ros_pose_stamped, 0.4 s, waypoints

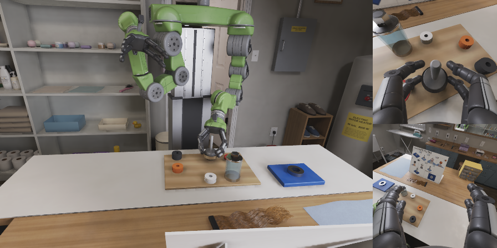R 378 -345 411, 89 11 -45, 19 -97 15, 126, tips 18 -74 147, 18 74 147, -18 74 147, -18 -74 147. L 457 -106 50, 59 -42 -69, -58 -81 0, 42, tips 18 30 146, 18 -28 145, -18 -35 147, -18 34 147. Base. Camera 1125 -434 468, -88 29 -38, 30 95 3
right_pose: {position: {x: 0.3778, y: -0.3450, z: 0.4113}, orientation: {x: 0.843, y: 0.123, z: 0.524, w: 0.014}}
right_gripper: {position: 0.1261}
right_thumb: {thumb_x: 0.0184, thumb_y: -0.0739, thumb_z: 0.1467}
right_index: {index_x: 0.0184, index_y: 0.0737, index_z: 0.1467}
right_middle: {middle_x: -0.0184, middle_y: 0.0737, middle_z: 0.1467}
right_ring: {ring_x: -0.0184, ring_y: -0.0737, ring_z: 0.1467}
left_pose: {position: {x: 0.4571, y: -0.1056, z: 0.0501}, orientation: {x: 0.875, y: -0.281, z: 0.376, w: 0.120}}
left_gripper: {position: 0.0419}
left_thumb: {thumb_x: 0.0184, thumb_y: 0.0302, thumb_z: 0.1458}
left_index: {index_x: 0.0184, index_y: -0.0277, index_z: 0.1454}
left_middle: {middle_x: -0.0184, middle_y: -0.0345, middle_z: 0.1466}
left_ring: {ring_x: -0.0184, ring_y: 0.0343, ring_z: 0.1466}
base: {forward: 0.0000, left: 0.0000, turn_left: 0.000}

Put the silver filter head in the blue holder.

right_pose: {position: {x: 0.3776, y: -0.3449, z: 0.4114}, orientation: {x: 0.843, y: 0.122, z: 0.524, w: 0.013}}
right_index: {index_x: 0.0184, index_y: 0.0736, index_z: 0.1467}
right_middle: {middle_x: -0.0184, middle_y: 0.0736, middle_z: 0.1467}
right_ring: {ring_x: -0.0184, ring_y: -0.0736, ring_z: 0.1467}
left_pose: {position: {x: 0.4711, y: -0.0935, z: 0.0811}, orientation: {x: 0.875, y: -0.276, z: 0.380, w: 0.120}}
left_gripper: {position: 0.0501}
left_thumb: {thumb_x: 0.0184, thumb_y: 0.0332, thumb_z: 0.1468}
left_index: {index_x: 0.0184, index_y: -0.0327, index_z: 0.1464}
left_middle: {middle_x: -0.0184, middle_y: -0.0325, middle_z: 0.1466}
left_ring: {ring_x: -0.0184, ring_y: 0.0333, ring_z: 0.1466}
base: {forward: 0.0000, left: -0.0001, turn_left: 0.000}
